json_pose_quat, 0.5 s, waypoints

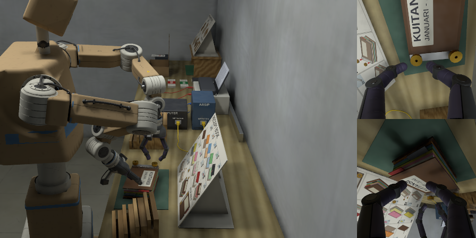R 300 -23 81, 54 35 -77, -55 83 0, 33, tips 0 -25 146, 0 24 147. L 393 106 102, 0 0 -100, -94 35 0, 33, tips 0 25 146, 0 -24 146. Base. Camera 192 -1340 859, 19 91 -37, 98 -19 2
{"right": {"position": [0.300, -0.023, 0.081], "rotation": [0.328, -0.272, 0.899, 0.098], "gripper": 0.033, "thumb": [0.000, -0.025, 0.146], "index": [0.000, 0.024, 0.147]}, "left": {"position": [0.393, 0.106, 0.102], "rotation": [0.002, -0.570, 0.821, -0.001], "gripper": 0.033, "thumb": [0.000, 0.025, 0.146], "index": [0.000, -0.024, 0.146]}, "base": [0.000, 0.000, 0.000]}

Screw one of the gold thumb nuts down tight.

{"right": {"position": [0.311, -0.016, 0.062], "rotation": [0.327, -0.270, 0.900, 0.100], "index": [0.000, 0.025, 0.147]}, "left": {"position": [0.393, 0.106, 0.093], "rotation": [0.000, -0.681, 0.732, 0.000], "thumb": [0.000, 0.025, 0.147], "index": [0.000, -0.025, 0.147]}}
